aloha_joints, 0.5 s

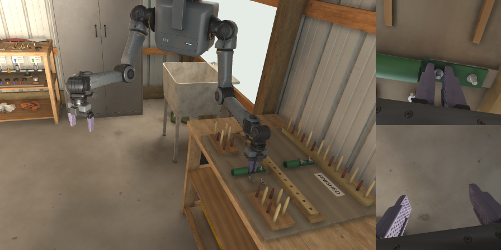R joints 33 -2 14 70 -38 -105 26, 595 -266 170, 0 0 -100, 0 100 0, 94. L joints 7 6 41 82 1 -91 -4, 377 542 37, 0 0 -100, -61 79 0, 16. Torso joints 607. Base. Camera 1488 537 870, -82 -26 -50, -34 94 9
[0.124, 0.110, 0.709, 1.424, 0.012, -1.590, -0.075, 0.17, 0.575, -0.034, 0.243, 1.224, -0.660, -1.832, 0.457, 1.00, 0.607, 0.000, 0.000, 0.000]

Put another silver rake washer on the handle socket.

[0.123, 0.110, 0.709, 1.446, 0.012, -1.611, -0.074, 0.33, 0.575, -0.034, 0.243, 1.224, -0.660, -1.832, 0.457, 1.00, 0.607, 0.000, 0.000, 0.000]
